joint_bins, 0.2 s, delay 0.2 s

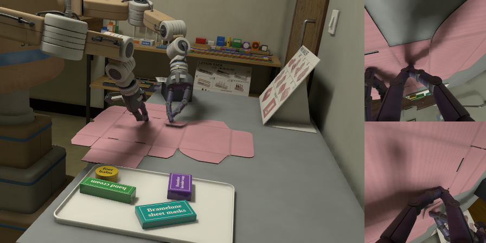R joints 88 8 -100 88 -48 -12 71, 433 44 788, 22 47 -85, -14 88 45, 0, tips 0 26 136, 0 33 156. L joints 93 21 -103 68 -45 15 -39, 547 84 821, 21 -53 -82, 97 1 24, 0, tips 0 -27 136, 0 -33 156. Torso joints 406. Base. Camera 708 -1078 1212, -12 93 -33, 98 17 10

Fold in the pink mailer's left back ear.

128 128 128 129 128 128 128 0 128 128 128 128 128 128 130 147 146 138 109 128 174 0 128 128 128 128 127 128 128 128 128 128
